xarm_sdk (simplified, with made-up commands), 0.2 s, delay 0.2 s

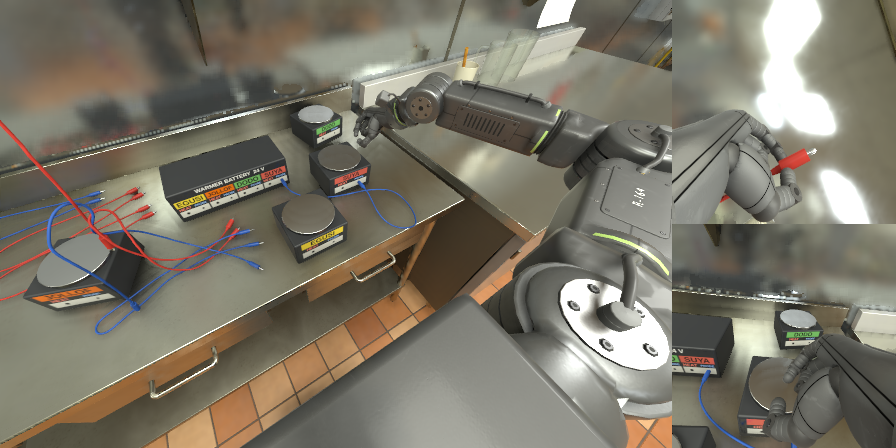R 561 -358 210, 20 51 -84, 94 -34 2, 10, tips 15 23 90, 14 55 92, 5 36 62, -8 34 55, -18 33 50. L 536 105 933, 37 -81 45, -84 -50 -19, 2, tips 15 -29 90, 15 -49 92, 5 -38 53, -8 -36 47, -18 -35 43. Base. Head -30 51. Camera 119 -40 553, 54 -32 -78, -51 -86 0
right.set_servo_cartesian([561.0, -358.1, 209.7, 178.4, -33.2, 71.0])
right.set_gripper_position(105)
right.move_thumb(14.6, 23.3, 90.0)
right.move_index(14.4, 55.2, 91.6)
right.move_middle(5.0, 36.5, 62.3)
right.move_ring(-8.2, 33.8, 55.5)
right.move_little(-18.1, 32.8, 50.2)
left.set_servo_cartesian([536.0, 105.1, 932.5, -23.0, -60.4, 140.8])
left.set_gripper_position(19)
left.move_thumb(14.9, -28.7, 89.6)
left.move_index(15.2, -48.7, 91.6)
left.move_middle(5.1, -37.5, 52.5)
left.move_ring(-8.0, -35.9, 47.4)
left.move_little(-18.1, -35.0, 43.0)
base.move(0.0, 0.0, 0.0)
head.move(-30.4, 51.2)

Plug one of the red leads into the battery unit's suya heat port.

right.set_servo_cartesian([560.7, -358.3, 209.8, 178.4, -33.2, 71.0])
right.set_gripper_position(106)
right.move_thumb(14.6, 23.2, 90.0)
right.move_index(14.2, 55.1, 91.5)
right.move_middle(4.9, 36.5, 62.4)
right.move_ring(-8.3, 34.0, 54.7)
right.move_little(-18.0, 32.9, 50.3)
left.set_servo_cartesian([536.4, 104.7, 932.6, -22.9, -60.4, 140.9])
left.set_gripper_position(0)
left.move_thumb(15.9, -36.5, 86.0)
left.move_index(16.6, -40.8, 87.6)
left.move_ring(-8.1, -36.0, 47.3)
left.move_little(-17.9, -35.0, 43.0)
base.move(-0.1, 0.0, 0.0)
